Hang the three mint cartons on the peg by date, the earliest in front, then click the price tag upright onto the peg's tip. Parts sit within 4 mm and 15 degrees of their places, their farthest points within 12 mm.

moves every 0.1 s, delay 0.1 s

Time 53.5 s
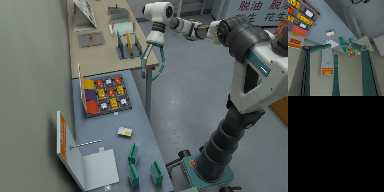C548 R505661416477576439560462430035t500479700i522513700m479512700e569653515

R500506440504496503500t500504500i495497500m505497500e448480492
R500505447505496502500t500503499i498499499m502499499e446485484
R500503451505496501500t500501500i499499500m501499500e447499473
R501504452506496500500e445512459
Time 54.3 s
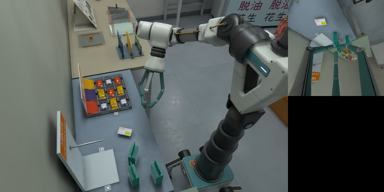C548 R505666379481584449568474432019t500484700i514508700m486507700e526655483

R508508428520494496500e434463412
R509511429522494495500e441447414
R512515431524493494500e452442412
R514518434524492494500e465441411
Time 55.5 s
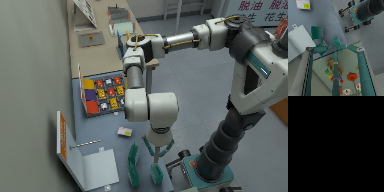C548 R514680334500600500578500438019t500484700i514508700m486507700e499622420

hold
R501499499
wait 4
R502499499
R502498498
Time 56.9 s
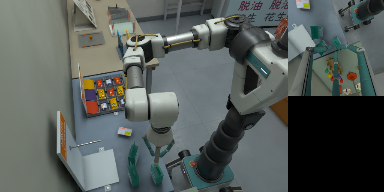C548 R514680334500600500578500438019t500484700i514508700m486507700e499622420

R501508498
R501515498501500499500
R501519497
R501523498
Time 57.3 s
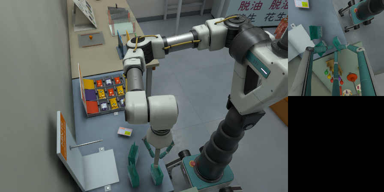C548 R514684333501600501578500438019t500484700i514508700m486507700e499624419

R501523499t500504500i497498500m503499500
R501519500t500506500i495497500m505497500
R501515499t500506500i495497500m505497500
Rt500506500i495497500m505497500
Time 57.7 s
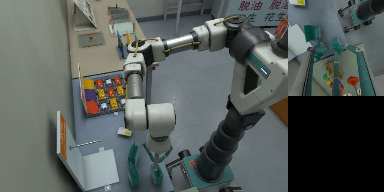C548 R514691333501600501578500438008t500490700i509505700m491505700e500628420

R501504499t500506500i495497500m505497500
Rt500506500i499499500m505497500
Rt500503499i496498499m503499499
Rt500506497i490494496m508496496
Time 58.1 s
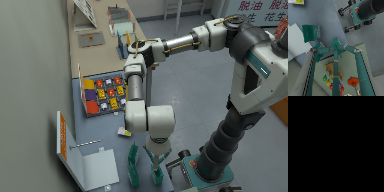C548 R514693333501600501578500438002t500494700i508505700m494503700e500628420

Rt500509495i485491493m512493493
Rt500511495i484490492m514492493
Ri485491493
hold
hold
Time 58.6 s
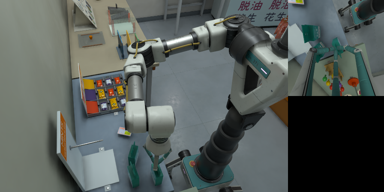C548 R514693333501600501578500438000t500495699i507504700m495502699e500628420

R501494499
R501487499
R501475499
R501464499
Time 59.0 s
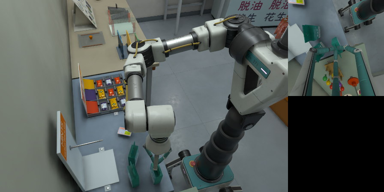C548 R514691333501600501578500438000t500495699i507504700m495502699e500627420

R501451500e495467500
R499443501e495456499
R495438502e496446501
R490437503e498445504
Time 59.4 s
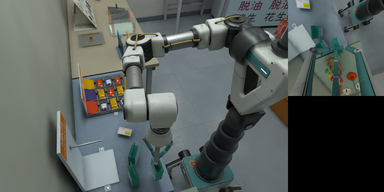C548 R514674333500600501578500438000t500495699i507504700m495502699e498613419

R479441506500501500500e499450511
R467449510500502500500e501455517
R453466515500503500500e500470522
R442482518500504501500e500481523
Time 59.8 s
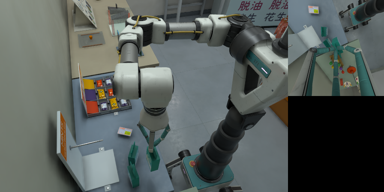C548 R506656336500600501578500437000t500495699i507504700m495502699e498597424

R437495520500504501500e499496520
R435499520500504501500e499501516
R437502519500503500500e499504512
R442506518500503501500e499505508
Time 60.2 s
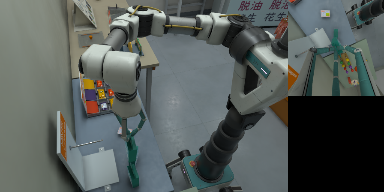C548 R484653343500600500575500434000t500495699i507504700m495502699e498596429

R456516513500503501500e499507505
R470524508
R484524503500502501500
R493518500
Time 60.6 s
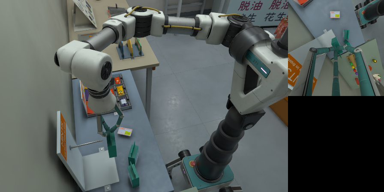C548 R469659347501600500573500431000t500495699i507504700m495502699e497599431

R499510499
R501504499
hold
hold
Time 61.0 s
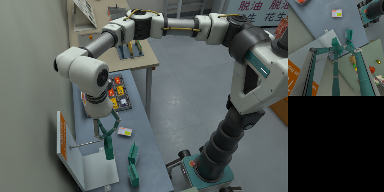C548 R468663348500600500572500431000t500495699i507504700m495502699e497601431

hold
hold
hold
R498499499500497500500t500509497i485491493
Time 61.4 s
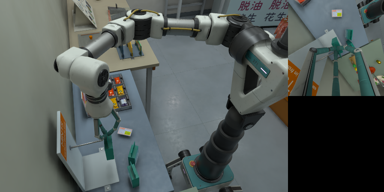C548 R468663348500600500572500431000t500495699i507504700m495502699e497601431

R494499498500494500500
R488499496500494500500
R483499494500495500500
R476499492
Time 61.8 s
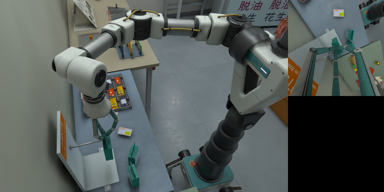C548 R465663347500600500576500435000t500495699i507504700m495502699e497601428

R470499490500499501500
R466499489500500502500
R465498488499500505500
R471498490497500509500
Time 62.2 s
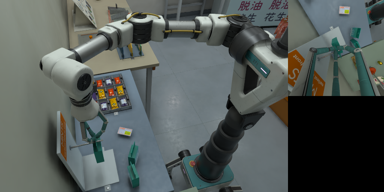C548 R454663344500600500577500436000t500495699i507504699m495502699e498600420

R479498493496500514500
R486499496495500518500
R489499497495500518500
R492499497495500516500
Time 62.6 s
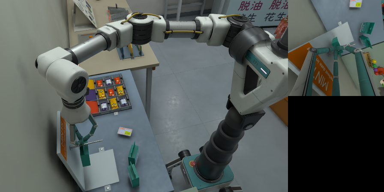C548 R445663341484599496576510436000t500495699i507504699m495502699e498599425

R494499496496500512500
R496499496497500509500
R497499497498500507500t500507497i489493495m510495496
R499500498t500503499i496498499m503498499
